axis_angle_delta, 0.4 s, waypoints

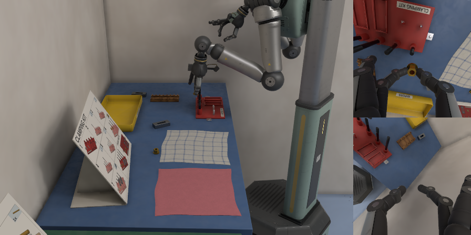R 428 6 1157, 50 33 -80, 86 -6 51, 24, tips 0 -22 145, 23 103 129, 0 20 147, -23 100 131. L 331 369 981, 12 4 -99, -70 72 -6, 13, tips 0 16 144, 23 -80 145, 0 -15 146, -23 -87 142. Base. Camera -770 1794 1699, 59 -68 -43, -76 -65 -2

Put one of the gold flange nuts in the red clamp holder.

right position: 0.1 0.0 0.0; rotation: 0.92 0.16 -0.35 0.1; gripper: 2.5; thumb: 0.0 0.0 0.0; index: 0.0 0.0 0.0; middle: 0.0 0.0 0.0; ring: 0.0 0.3 -0.3
left position: -4.9 -3.8 -1.5; rotation: -0.03 0.28 -0.96 15.2; gripper: 0.0; thumb: 0.0 -1.4 -0.6; index: 0.0 0.0 0.0; middle: 0.0 2.2 -1.0; ring: 0.0 -0.3 -0.2
base: 0.0 0.0 0.0
